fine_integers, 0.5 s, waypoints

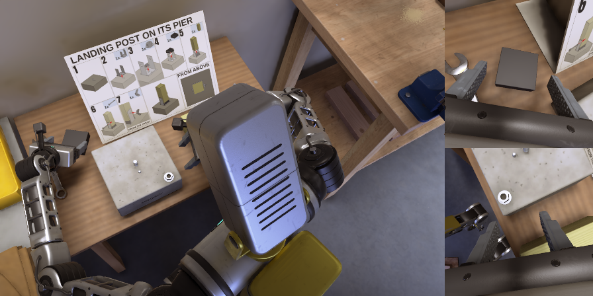R 342 -78 920, 23 37 -90, 88 -47 3, 59. L 636 132 830, 44 -55 -71, -78 -62 0, 89. Base. Camera -3 219 1914, 26 -35 -90, -69 -72 7
34162,-7754,91990,-24655,-14895,-5827,5896,63556,13205,82967,23706,-11428,9788,8900,0,0,0

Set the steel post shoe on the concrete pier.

31876,-22112,92037,-22862,-19798,-3023,9296,63552,13196,82940,23711,-11428,9787,8900,0,-1,-2
